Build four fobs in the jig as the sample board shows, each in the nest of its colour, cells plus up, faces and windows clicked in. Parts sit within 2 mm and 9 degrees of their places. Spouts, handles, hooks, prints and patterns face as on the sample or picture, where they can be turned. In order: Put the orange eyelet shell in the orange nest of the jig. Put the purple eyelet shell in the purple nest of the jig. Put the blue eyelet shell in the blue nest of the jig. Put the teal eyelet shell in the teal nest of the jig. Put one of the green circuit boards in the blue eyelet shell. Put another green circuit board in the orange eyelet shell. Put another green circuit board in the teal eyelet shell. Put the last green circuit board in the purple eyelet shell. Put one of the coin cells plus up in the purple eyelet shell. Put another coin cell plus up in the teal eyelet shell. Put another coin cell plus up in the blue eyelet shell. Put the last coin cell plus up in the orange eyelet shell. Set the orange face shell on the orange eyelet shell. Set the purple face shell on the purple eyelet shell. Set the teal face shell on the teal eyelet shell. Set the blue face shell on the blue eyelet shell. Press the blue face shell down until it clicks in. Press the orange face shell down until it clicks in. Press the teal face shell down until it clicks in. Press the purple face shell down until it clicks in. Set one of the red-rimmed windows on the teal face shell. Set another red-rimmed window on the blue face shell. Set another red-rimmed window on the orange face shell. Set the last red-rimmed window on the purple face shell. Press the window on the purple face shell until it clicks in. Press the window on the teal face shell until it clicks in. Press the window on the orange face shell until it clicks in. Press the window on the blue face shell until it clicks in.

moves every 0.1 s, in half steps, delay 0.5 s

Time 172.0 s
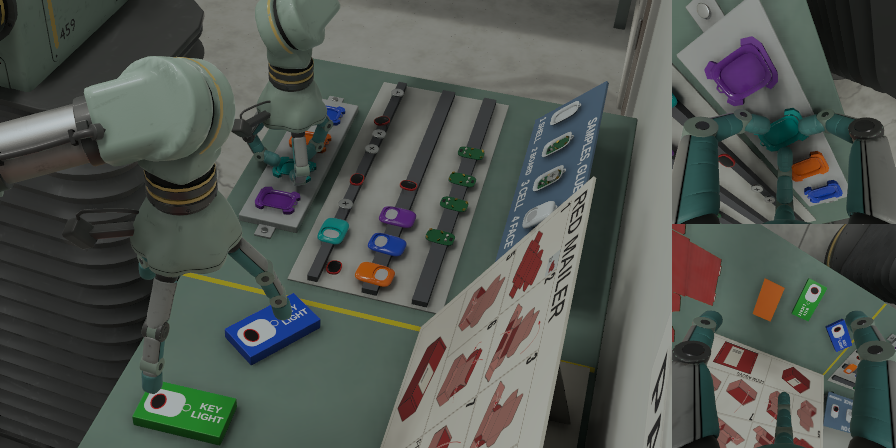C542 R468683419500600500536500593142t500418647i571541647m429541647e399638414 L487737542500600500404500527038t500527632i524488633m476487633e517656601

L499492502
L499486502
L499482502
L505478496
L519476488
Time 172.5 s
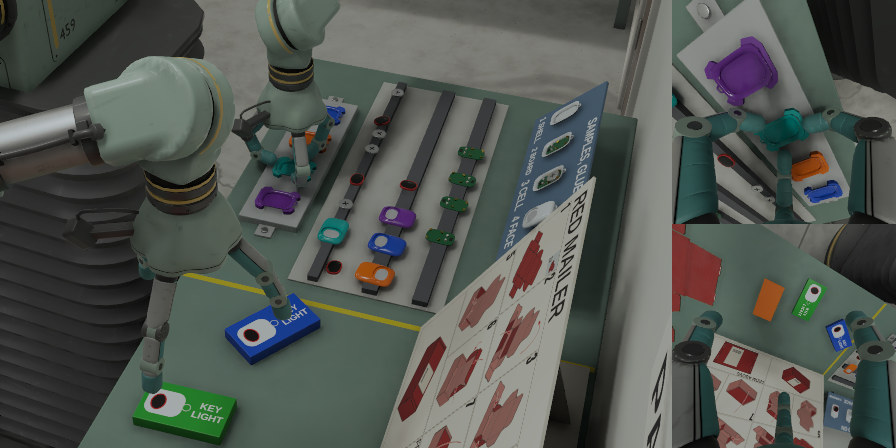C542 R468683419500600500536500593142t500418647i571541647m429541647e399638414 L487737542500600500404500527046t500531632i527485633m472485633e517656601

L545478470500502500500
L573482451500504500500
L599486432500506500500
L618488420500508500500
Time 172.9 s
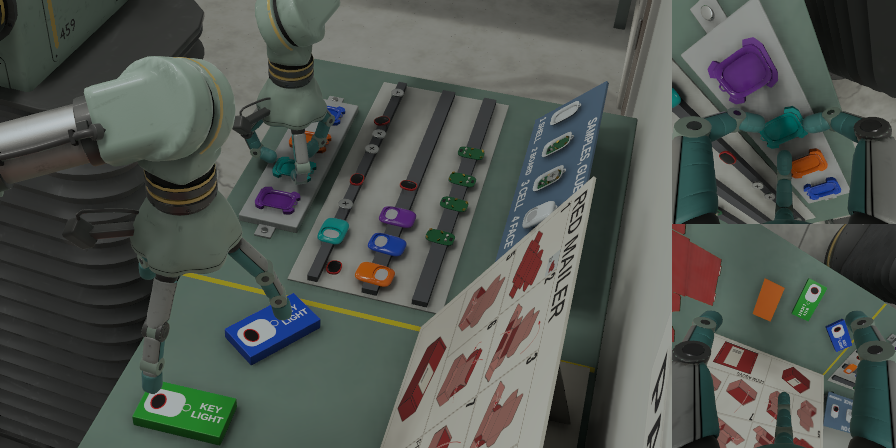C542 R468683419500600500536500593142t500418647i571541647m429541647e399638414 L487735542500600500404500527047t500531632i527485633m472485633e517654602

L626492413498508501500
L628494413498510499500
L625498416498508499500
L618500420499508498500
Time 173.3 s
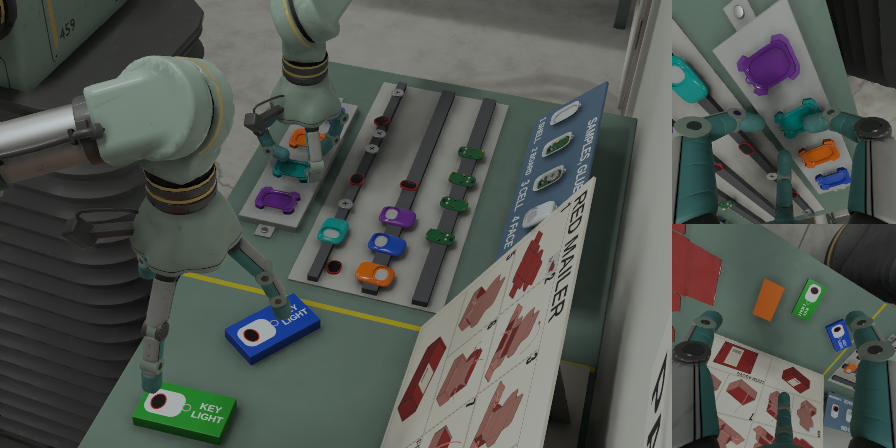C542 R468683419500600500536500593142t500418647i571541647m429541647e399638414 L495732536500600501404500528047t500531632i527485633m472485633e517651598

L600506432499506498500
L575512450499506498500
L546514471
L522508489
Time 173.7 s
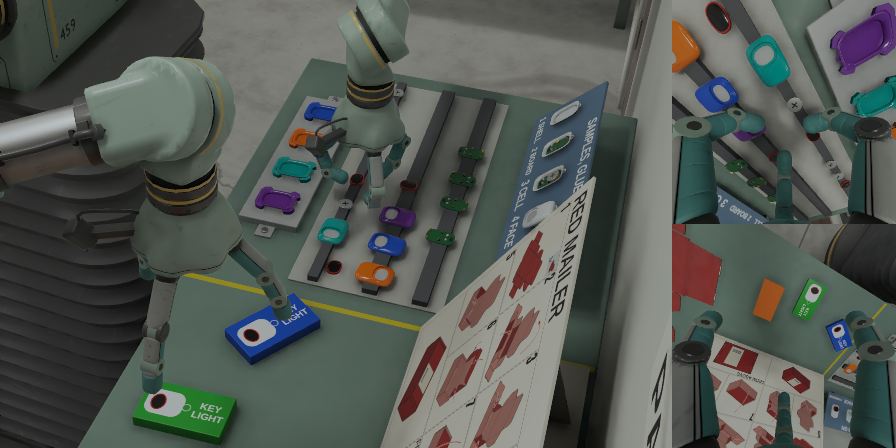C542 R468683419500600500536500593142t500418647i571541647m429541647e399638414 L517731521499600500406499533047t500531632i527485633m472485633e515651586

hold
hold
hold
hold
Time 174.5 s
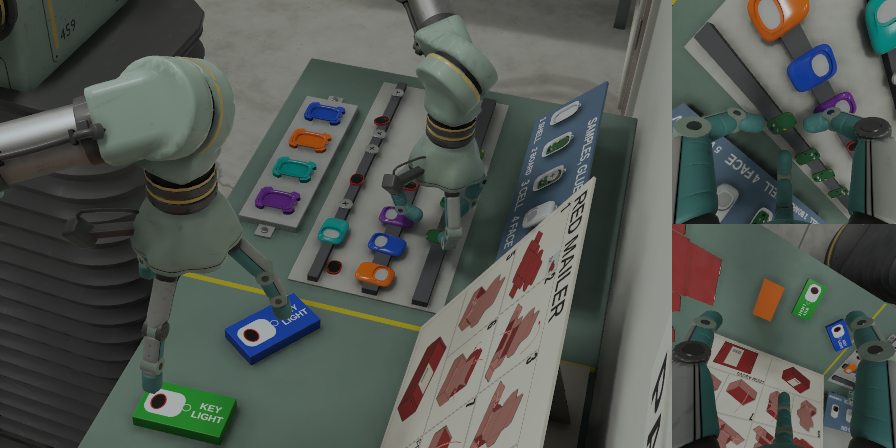C542 R468683419500600500536500593142t500418647i571541647m429541647e399638414 L536733508500600500407500537047t500531632i527485633m472485633e511655572

L497516503t500499500i499500500m501500500
L499510502
L499504502
hold
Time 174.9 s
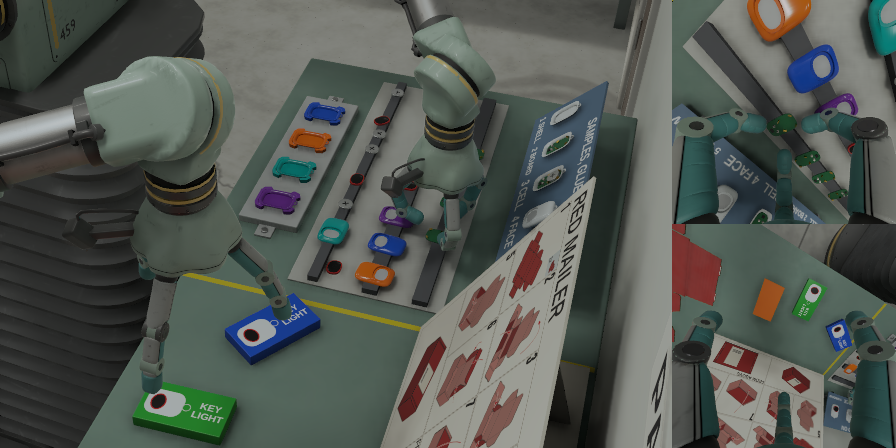C542 R468683419500600500536500593142t500418647i571541647m429541647e399638414 L536735508501600500407500537040t500528633i524486633m475486633e511656572

hold
hold
Lt500495500i496503500m504503500
hold
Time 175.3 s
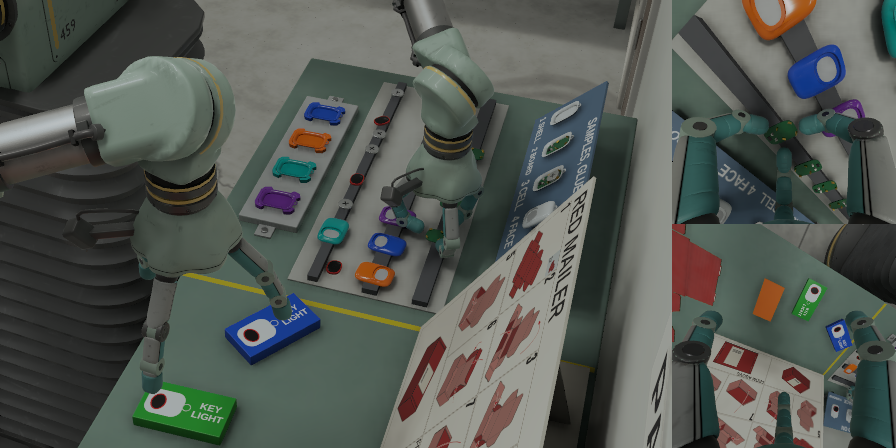C542 R468683419500600500536500593142t500418647i571541647m429541647e399638414 L535738508500600500407500536038t500526633i523487633m476486633e511658572

Li496503500m505503500
L497498503t500497500i495502500m505502500
Lt500497500i495502500m505502500
Lt500497500i499500500m501500500
Lt500496499
Lt500500499i496502498m504502498
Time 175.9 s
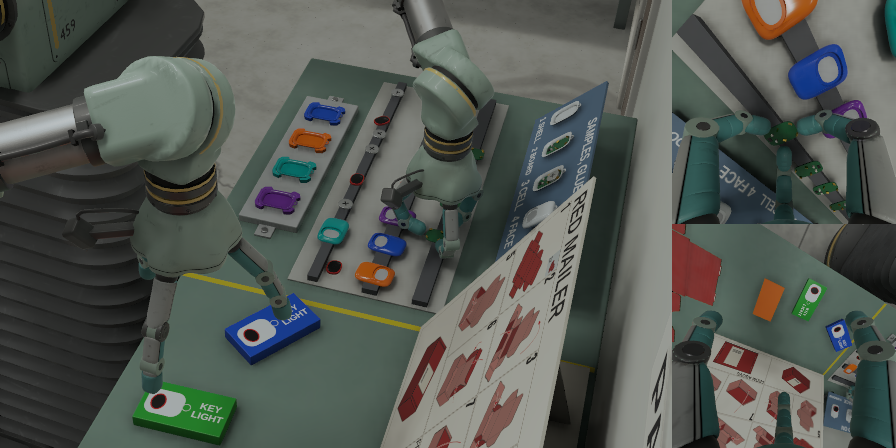C542 R468683419500600500536500593142t500418647i571541647m429541647e399638414 L535738508500600500407500536030t500522633i520489633m480489633e511658572

Lt500499498i494503497m506503497
hold
L499498502
L499494502
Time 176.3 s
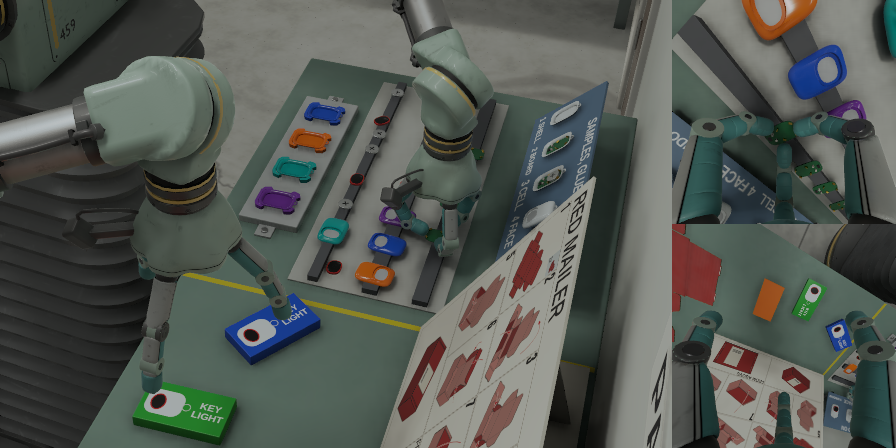C542 R468683419500600500536500593142t500418647i571541647m429541647e399638414 L535738508500600500407500536026t500520633i519490634m481489634e511658572

L499490502
L499484502
L499478502
L497474503
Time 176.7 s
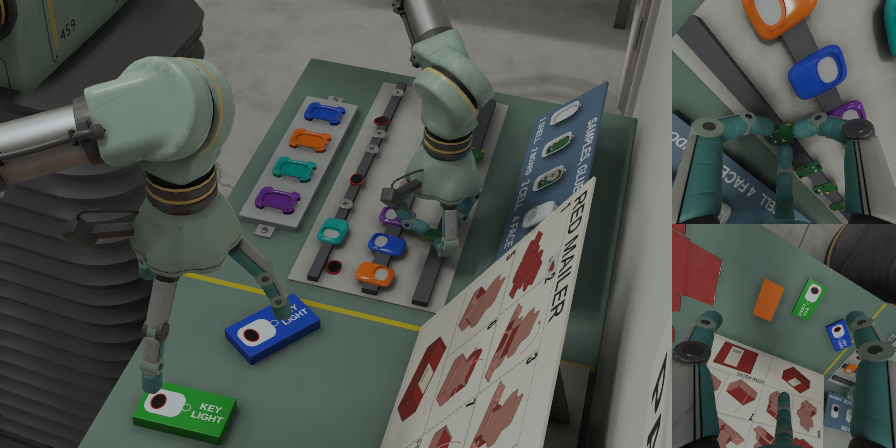C542 R468683419500600500536500593142t500418647i571541647m429541647e399638414 L535738508500600500407500536025t500519632i519490633m481490633e511658572

L497478503
L499486502
hold
L499496502
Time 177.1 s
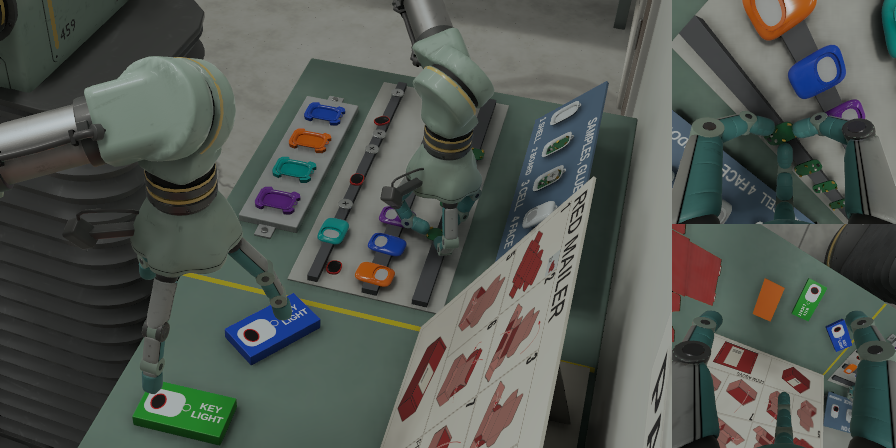C542 R468683419500600500536500593142t500418647i571541647m429541647e399638414 L535737508500600500407500536025t500519632i519491633m481490633e511657572

hold
hold
L493492512499488498500
L488486522499474498500e508500527
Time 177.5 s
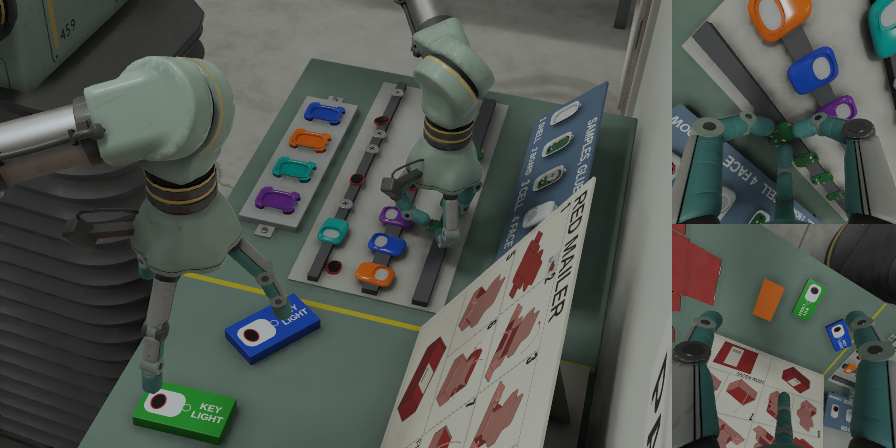C542 R468683419500600500536500593142t500418647i571541647m429541647e399638414 L535734508500600500407500536025t500519632i519491633m481490633e511655572

L477484542498448501500
L468488560498424501500
L460492575500404500500
L456492580500392500500
L454492583500388500500
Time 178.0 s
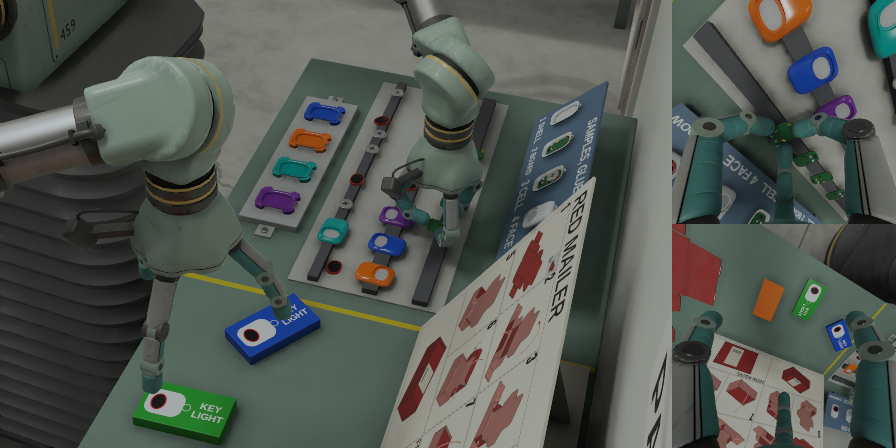C542 R468683419500600500536500593142t500418647i571541647m429541647e399638414 L535733509500600500405500532025t500519632i519491633m481490633e512655574

L453494585498386501500t500499500
L453496585499384502500
L453496585499384502500
L455498585501384502500t500499499
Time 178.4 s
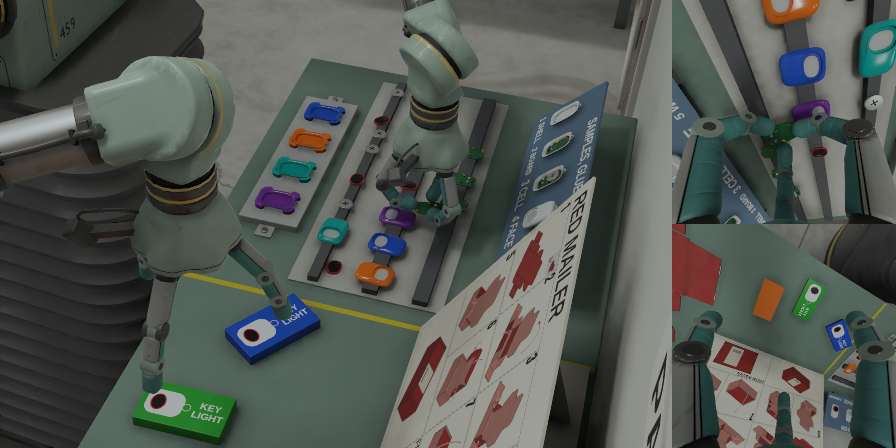C542 R468683419500600500536500593142t500418647i571541647m429541647e399638414 L530732519501600500401501488025t500519632i519491633m481490633e516654588

L455498585500384500500
L455498585500384500500
L453500585500384500500
L453500585501384502500e483536581
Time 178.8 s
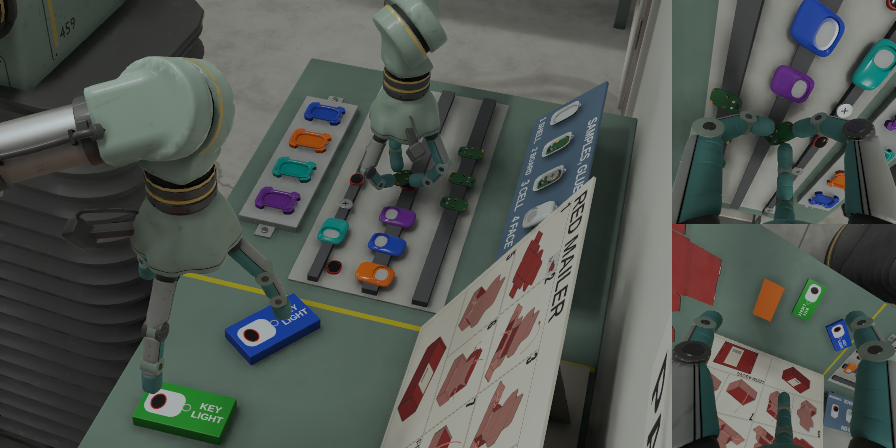C542 R468683419500600500536500593142t500418647i571541647m429541647e399638414 L522731533500600499431500428025t500519632i519491633m481491633e517656604

L453502585501384502500e478540580
L455502585500386500500e474540579
L454502583500386500500
L457504580500392500500
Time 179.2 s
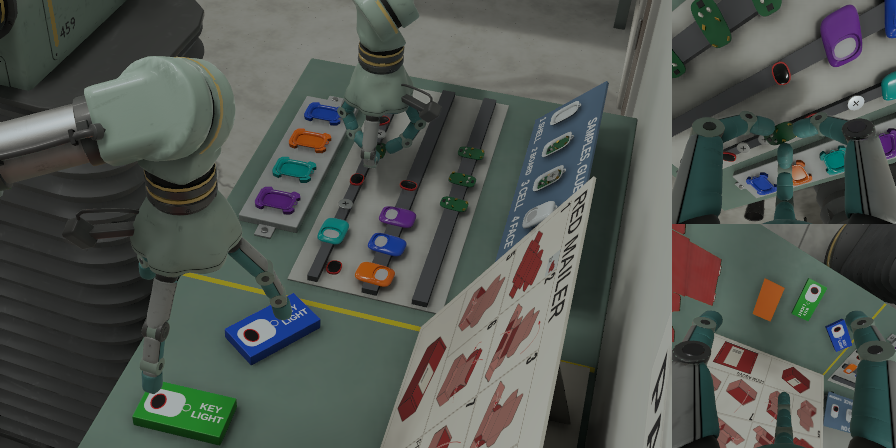C542 R468683419500600500536500593142t500418647i571541647m429541647e399638414 L514731547501600499493499400025t500519632i519491633m481491633e516660619

L460508573501400502500
L469510557500422500500
L477512541500444500500
L486514523500470500500
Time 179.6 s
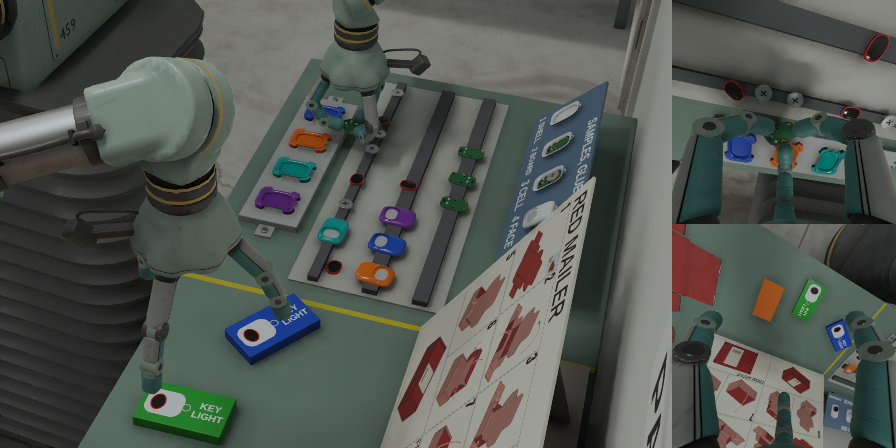C542 R468683419500600500536500593142t500418647i571541647m429541647e399638414 L506732562501600500558499419025t500519632i519491633m481491633e511666634

L493518511
L497516503
L498512501
L500506500500500500500
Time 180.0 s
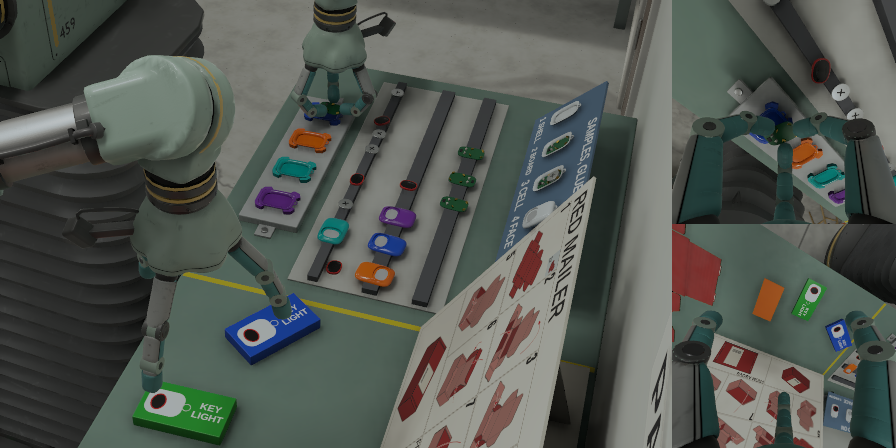C542 R468683419500600500536500593142t500418647i571541647m429541647e399638414 L500733574500600500593499462025t500519632i519491633m481491633e506671645

hold
hold
hold
hold
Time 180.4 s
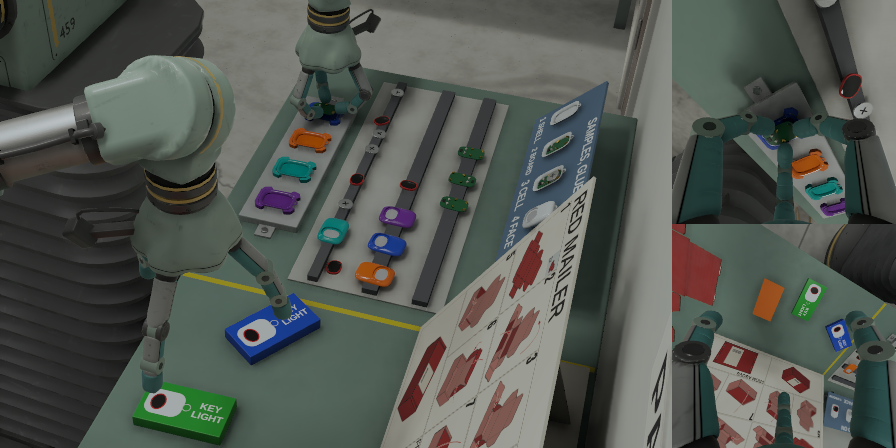C542 R468683419500600500536500593142t500418647i571541647m429541647e399638414 L499736576500600500596500471025t500519632i519491633m481491633e505673646

Li497501499m503501499
Lt500500501i499500500m501500500
Lt500502500i501499500m499499500
Lt500503500i503498500m497498500
Lt500505500i504498500m496498500
Lt500505500i505497500m495497500
Lt500504500i505496500m495496500
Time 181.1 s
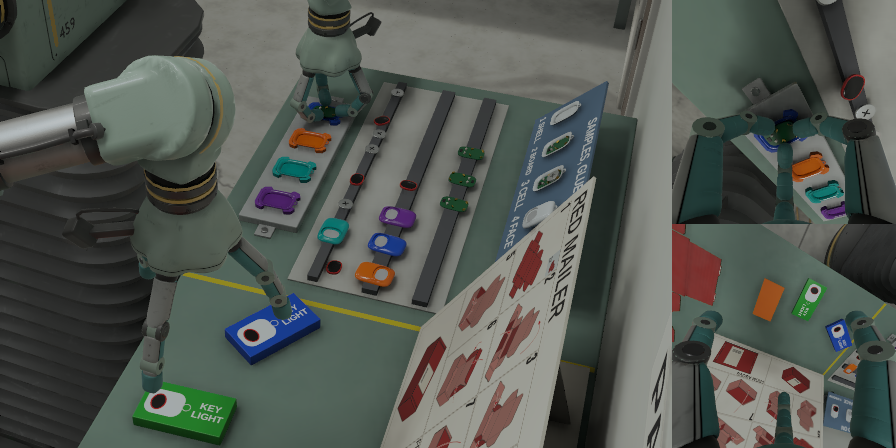C542 R468683419500600500536500593142t500418647i571541647m429541647e399638414 L499737576500600500596500471025t500519632i519491633m481491633e505673646

Li504496500
hold
Li499500500
L499496502m500499500
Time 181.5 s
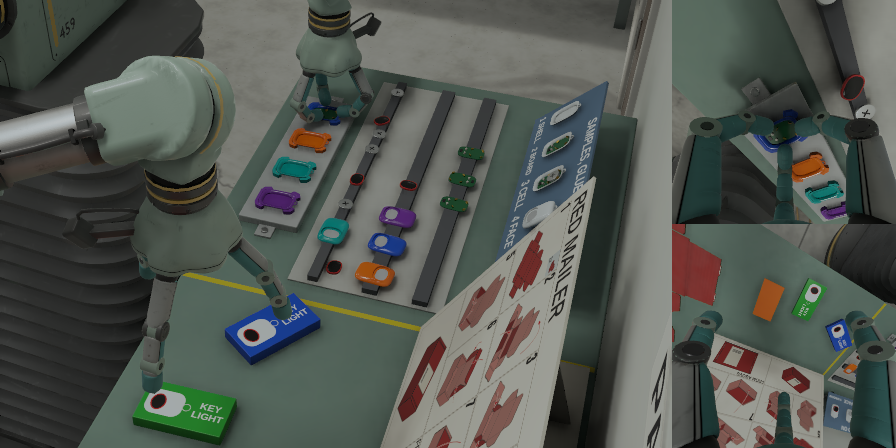C542 R468683419500600500536500593142t500418647i571541647m429541647e399638414 L499737576500600500596500471031t500523632i521490632m479489633e505673646

L499492502
L499486502m501500500
L498482501m501501500
L506478498
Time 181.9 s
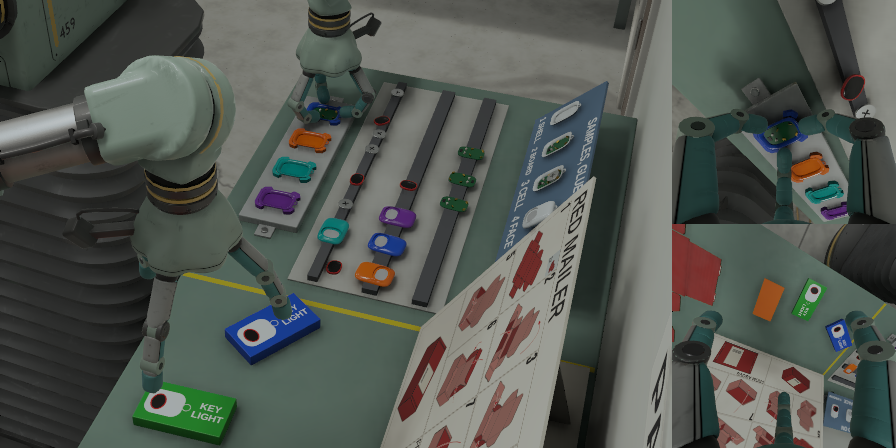C542 R468683419500600500536500593142t500418647i571541647m429541647e399638414 L499737576500600500596500471039t500526632i525486633m475486632e505673646

L520476492
L549478481
L580482467
L607486455
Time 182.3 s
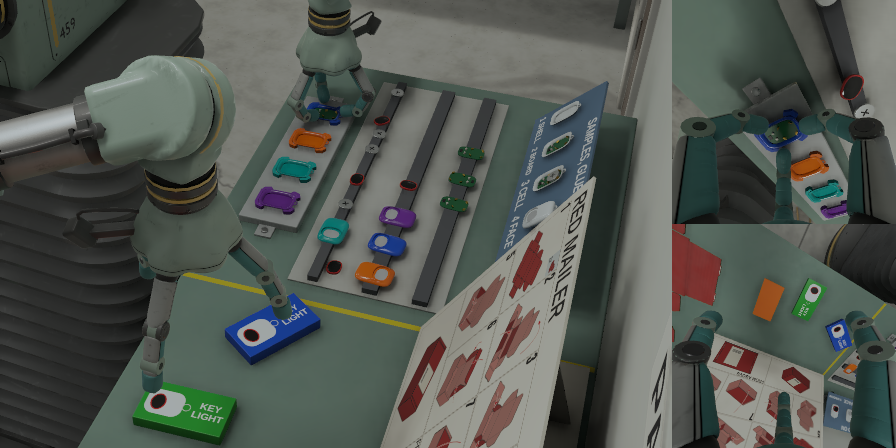C542 R468683419500600500536500593142t500418647i571541647m429541647e399638414 L499736576500600500596500471038t500527632i524487632m476486632e505673646

L626488447
L636492444
L639494443499502498500
L636498444
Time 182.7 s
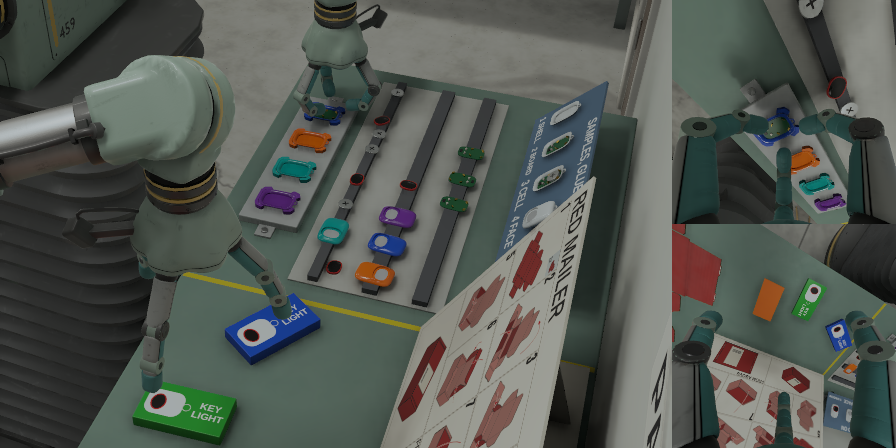C542 R468683419500600500536500593142t500418647i571541647m429541647e399638414 L504732574500600500596500471038t500527632i524487632m476486632e507670643

L628500446
L608506457
L581510469
L551512482
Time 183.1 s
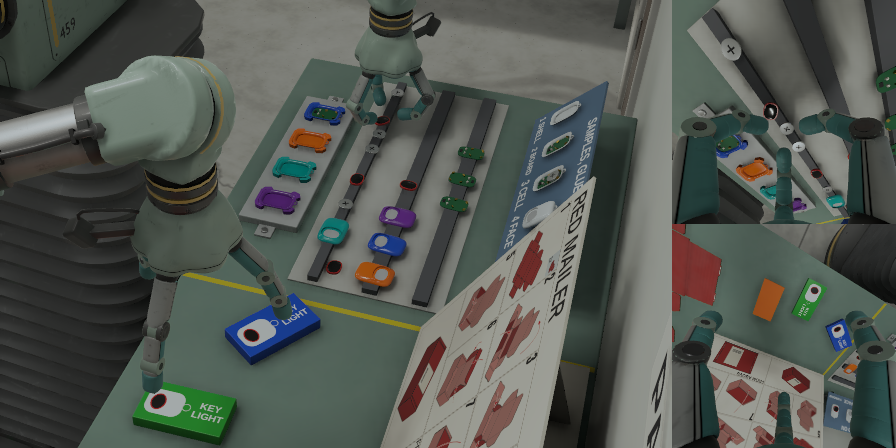C542 R468683419500600500536500593142t500418647i571541647m429541647e399638414 L526731564499600500596501471038t500527632i523487632m476486632e512668631

hold
hold
hold
hold
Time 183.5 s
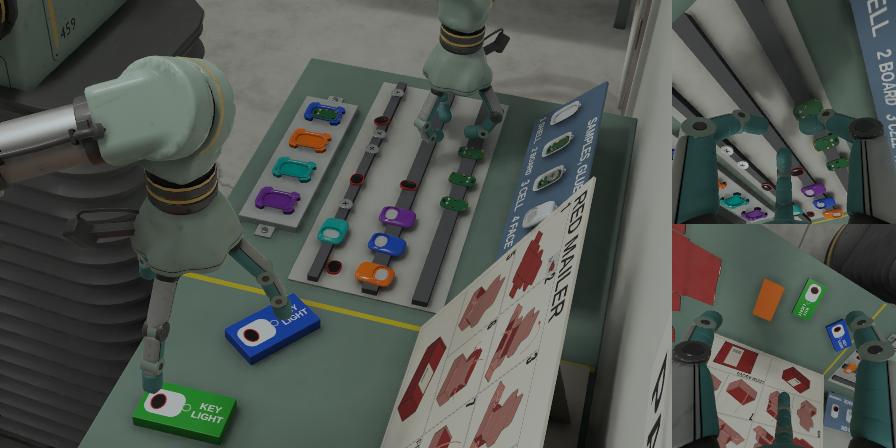C542 R468683419500600500536500593142t500418647i571541647m429541647e399638414 L547732555499600500595500470038t500527632i523487632m476486632e515667616

L498506501
L498514501500498500500
L498520501
L498520501
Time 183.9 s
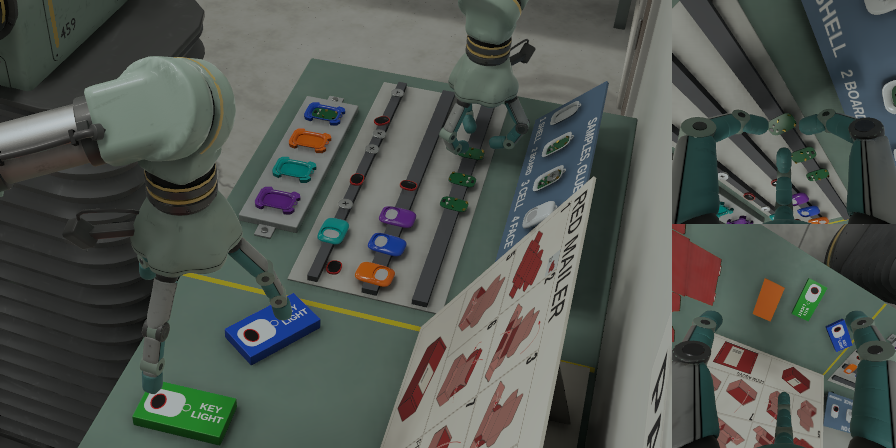C542 R468683419500600500536500593142t500418647i571541647m429541647e399638414 L552733553500600500595500470038t500527632i523487632m476486632e516667614

L499516502
L499512502
L499506502
hold
